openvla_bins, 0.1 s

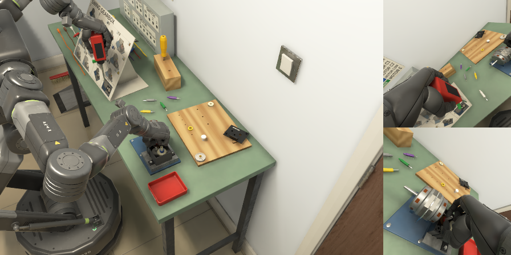R -122 61 1222, -2 69 72, 86 -35 36, 1, tips 18 34 106, 19 57 108, 6 43 67, -10 40 60, -21 40 54. L -339 -289 1244, -3 69 73, -93 24 -26, 36, tips 15 -19 124, 21 -70 125, 3 -70 125, -13 -67 121, -27 -67 109. Base. Camera 992, 3 -69 -72

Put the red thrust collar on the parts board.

128 126 125 128 128 128 0 128 128 128 128 128 128 128 128 128 128 128 128 128 128 128 128 128 128 128 128 128 55 128 128 128 128 128 128 128 128 128 128 128 128 128 128 128 128 128 128
